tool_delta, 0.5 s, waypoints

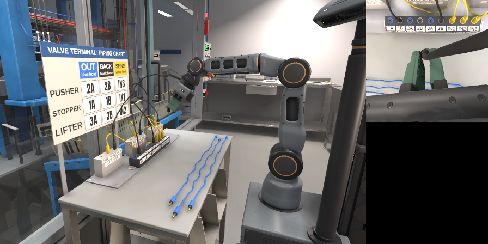R -40 181 935, -54 84 9, 16 0 99, 11. Base. Camera 408, 0 26 97, 100 -1 0

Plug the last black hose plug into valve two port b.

R486466609489497517489 B500500500
